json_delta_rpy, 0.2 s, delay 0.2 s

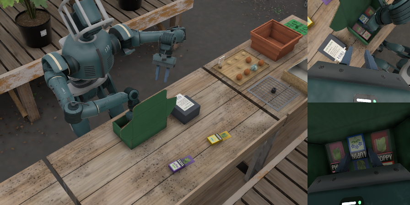R 485 4 25, 41 1 -91, 0 -100 -1, 54. L 423 183 231, 22 -35 -91, -89 -46 -3, 36. Base. Camera 1363 -711 1382, -52 47 -72, 65 76 2

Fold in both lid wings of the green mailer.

{"right": {"position": {"x": -6.9, "y": -0.1, "z": 39.7}, "grip": 0.40}}
